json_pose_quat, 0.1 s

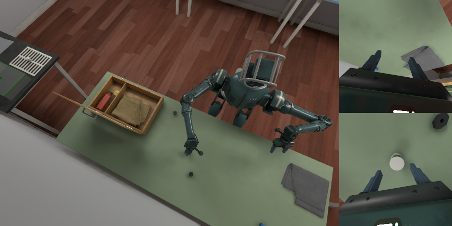R 589 -197 895, 0 0 -100, 100 1 0, 77. L 343 365 978, 37 18 -91, -45 89 0, 75. Base. Camera 904 -186 2235, -36 -19 -91, -45 90 -1
{"right": {"position": [0.589, -0.197, 0.895], "rotation": [0.002, -0.704, -0.710, -0.001], "gripper": 0.077}, "left": {"position": [0.343, 0.365, 0.978], "rotation": [0.205, -0.228, 0.951, 0.048], "gripper": 0.075}, "base": [0.000, 0.000, 0.000]}

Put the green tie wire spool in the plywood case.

{"right": {"position": [0.591, -0.197, 0.894], "rotation": [0.000, -0.704, -0.710, -0.002]}}
